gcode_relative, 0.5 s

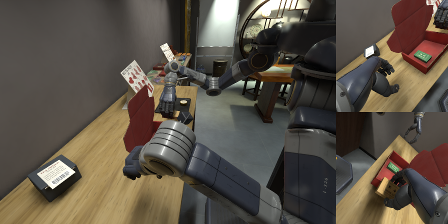R 486 -95 914, 0 1 -100, -1 100 1, 50, tips 15 14 124, 21 80 125, 4 79 126, -13 79 121, -28 76 109. L 462 305 953, -8 -24 -97, -94 33 0, 38, tips 15 -20 124, 21 -73 125, 4 -74 126, -13 -74 122, -27 -76 109. Base. Camera 334 584 1317, 21 -84 -49, -97 -22 -4

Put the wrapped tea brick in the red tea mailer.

T1 G91 G1 X5.9 Y99.9 Z-22.7 A2.5 B-0.1 C0.5 S35.8
T2 G91 G1 X0.1 Y0.7 Z-0.3
